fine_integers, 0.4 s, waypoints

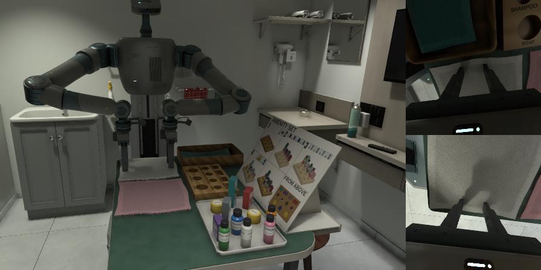R 475 -118 16, 0 0 -100, 100 3 0, 53. L 469 83 16, 0 0 -100, 100 3 0, 52. Base. Camera 1737 -34 525, -94 20 -28, 20 98 2
47483,-11781,1604,21865,22522,-50,5269,46913,8294,1628,-21908,-22488,69,5237,0,0,0

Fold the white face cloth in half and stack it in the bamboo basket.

47500,-11733,1424,21835,22530,-30,4969,46935,8371,1437,-21920,-22494,60,5037,0,4,4
